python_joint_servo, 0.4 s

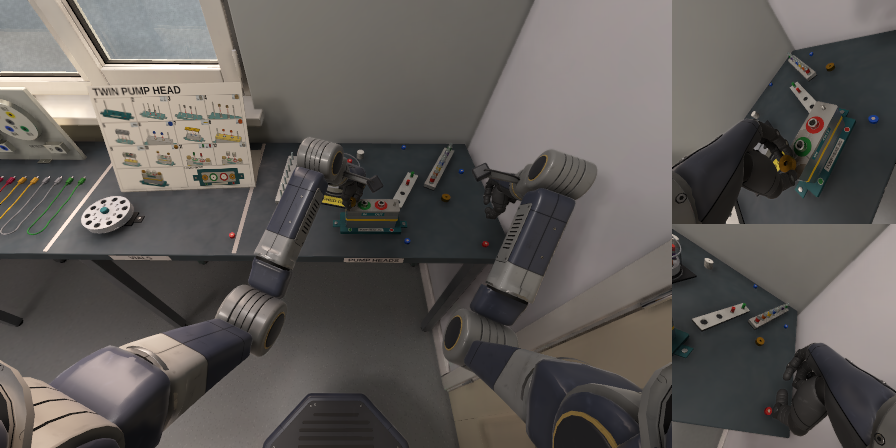R joints 12 35 13 92 -1 -91 -12, 550 -363 128, -1 1 -100, 97 -24 -1, 5, tips 17 32 107, 18 62 108, 6 43 74, -9 40 66, -21 39 59. L joints -21 45 -3 68 5 -77 -5, 603 -40 101, -1 1 -100, -87 49 1, 19, tips 16 -29 124, 23 -63 125, 6 -63 125, -10 -40 59, -21 -40 54. Torso joints 581. Base. Head 0 52. Camera 109 -1 635, 61 0 -79, 0 -100 0
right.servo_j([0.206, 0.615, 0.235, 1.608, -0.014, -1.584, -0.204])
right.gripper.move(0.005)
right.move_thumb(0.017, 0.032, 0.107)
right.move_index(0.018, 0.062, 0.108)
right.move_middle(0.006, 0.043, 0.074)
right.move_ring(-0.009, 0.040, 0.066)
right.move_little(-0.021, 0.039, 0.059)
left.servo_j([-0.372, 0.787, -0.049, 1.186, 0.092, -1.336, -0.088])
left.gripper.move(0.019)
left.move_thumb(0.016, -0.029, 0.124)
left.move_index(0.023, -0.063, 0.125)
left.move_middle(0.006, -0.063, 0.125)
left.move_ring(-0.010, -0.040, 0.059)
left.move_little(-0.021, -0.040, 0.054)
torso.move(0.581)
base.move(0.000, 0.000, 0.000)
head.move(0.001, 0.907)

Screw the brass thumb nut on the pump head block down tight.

right.servo_j([0.207, 0.614, 0.235, 1.610, -0.014, -1.586, -0.204])
right.move_thumb(0.017, 0.033, 0.106)
right.move_little(-0.021, 0.039, 0.060)
left.servo_j([-0.298, 0.844, -0.047, 1.089, 0.346, -1.373, -0.489])
left.move_thumb(0.016, -0.028, 0.124)
left.move_index(0.024, -0.064, 0.125)
left.move_middle(0.006, -0.064, 0.125)
left.move_ring(-0.009, -0.040, 0.059)
